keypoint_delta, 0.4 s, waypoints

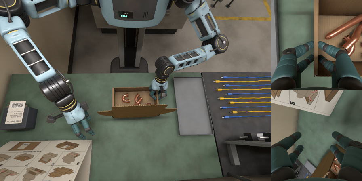R -172 600 32, 24 84 -49, -38 54 75, 67, tips 19 -42 131, 19 42 131, -19 42 131, -19 -42 131. L 165 729 213, 2 94 -34, -100 0 -5, 3, tips 18 8 130, 19 -11 130, -19 -11 131, -19 8 130. Base. Camera 795, 6 95 31, 100 -6 0

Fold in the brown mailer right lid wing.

R536503507507498500500503505t500500500i500501500m500500500r500500500 L500500500505499500496499500t500477486i500533478m500534477r500469478 B500500500
